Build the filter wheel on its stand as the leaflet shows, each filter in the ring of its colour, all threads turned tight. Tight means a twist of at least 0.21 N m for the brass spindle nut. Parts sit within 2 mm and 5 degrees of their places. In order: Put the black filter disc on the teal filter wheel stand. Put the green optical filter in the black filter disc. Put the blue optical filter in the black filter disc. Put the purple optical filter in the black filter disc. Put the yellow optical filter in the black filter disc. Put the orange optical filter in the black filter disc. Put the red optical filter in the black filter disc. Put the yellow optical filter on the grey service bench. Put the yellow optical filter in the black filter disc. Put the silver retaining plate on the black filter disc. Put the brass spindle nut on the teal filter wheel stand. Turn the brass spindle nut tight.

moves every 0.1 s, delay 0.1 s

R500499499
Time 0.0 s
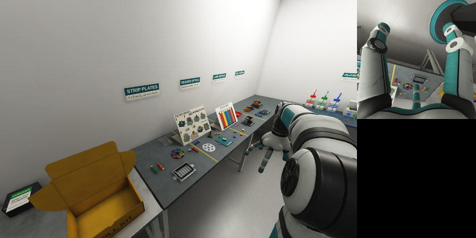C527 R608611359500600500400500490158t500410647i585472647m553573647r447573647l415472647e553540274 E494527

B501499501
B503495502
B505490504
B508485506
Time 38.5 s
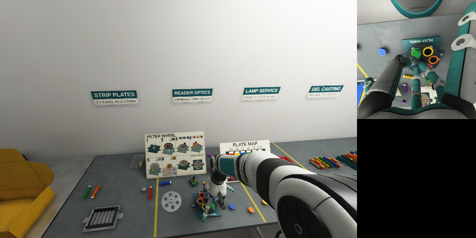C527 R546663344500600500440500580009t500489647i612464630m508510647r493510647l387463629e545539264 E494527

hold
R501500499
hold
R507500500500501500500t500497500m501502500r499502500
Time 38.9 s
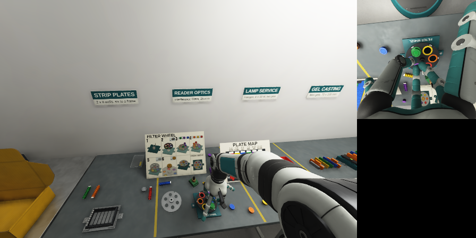C527 R546662344500600500440500580008t500489647i612464630m508510647r493510647l387463629e545539262 E494527

R518502501500503500500t500493500m503505500r497505500
R531505502500505500500t500490500m505507500r495508500
R542507503500508500500t500489500m506509500r493509500
R547510504500509500500t500491500m506508500r494508501
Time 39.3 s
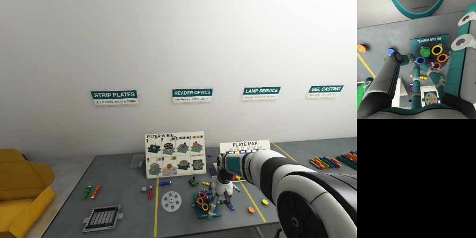C527 R555663345500600500445500583021t500481647i612464630m511515647r489515646l387463629e545539264 E494527

R548514503500509499500t500494500m504506500
R540517501500508499500r498503500
R525518501500507499500
R512514500500505499500
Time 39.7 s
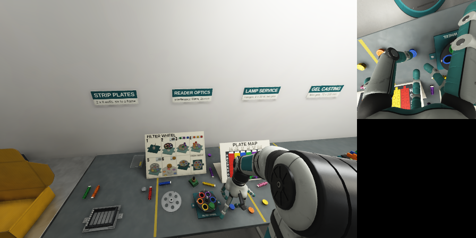C527 R573670346499600500456500590037t500473647i612464630m515521647r485521647l387463629e549540273 E494527

R504507499
hold
hold
hold
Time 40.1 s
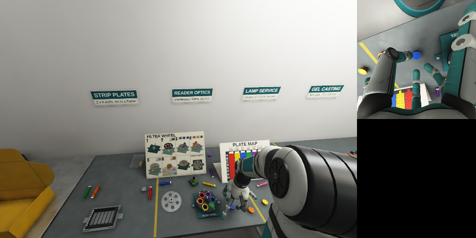C527 R575673346500600500459500591038t500473647i612464630m516522647r484521646l387463629e551540276 E494527

R501505500
R501511500
R500515500
R500517500
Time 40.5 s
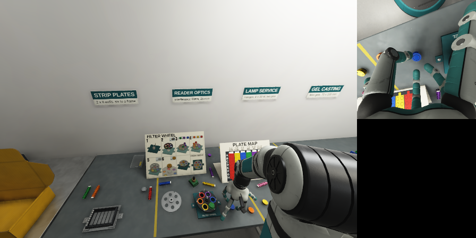C527 R575677346500600500459501591038t500473647i612464630m516522647r484521646l387463629e552541280 E494527

R500515500
R501512499
R501508499
R500505499
